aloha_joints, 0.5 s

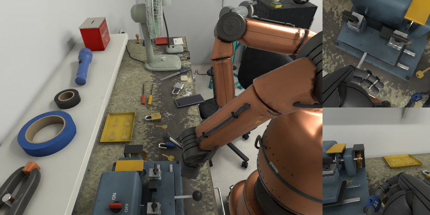R joints 10 67 13 120 5 -61 24, 508 -21 105, 38 63 -67, 84 -54 -4, 12, tips 14 21 91, 15 54 92, 5 37 56, -9 35 50. L joints -9 49 -13 97 11 34 67, 498 73 175, -15 -78 -60, -20 -57 79, 22, tips 12 -22 104, 20 -57 105, 5 -57 105, -8 -34 56. Torso joints 201. Camera 546 473 768, 5 -75 -66, -100 -1 -7
[-0.161, 0.861, -0.229, 1.698, 0.189, 0.601, 1.172, 0.28, 0.012, -0.022, 0.104, 0.020, -0.057, 0.105, 0.005, -0.057, 0.105, -0.008, -0.034, 0.056, 0.177, 1.176, 0.230, 2.095, 0.087, -1.062, 0.423, 0.15, 0.014, 0.021, 0.091, 0.015, 0.054, 0.092, 0.005, 0.037, 0.056, -0.009, 0.035, 0.050, 0.201]

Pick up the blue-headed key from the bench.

[-0.158, 0.871, -0.232, 1.685, 0.187, 0.617, 1.173, 0.28, 0.012, -0.022, 0.104, 0.020, -0.057, 0.105, 0.005, -0.057, 0.105, -0.008, -0.034, 0.056, 0.210, 1.195, 0.260, 2.105, -0.270, -1.067, 0.463, 0.11, 0.014, 0.023, 0.090, 0.015, 0.051, 0.091, 0.005, 0.037, 0.056, -0.009, 0.034, 0.050, 0.201]
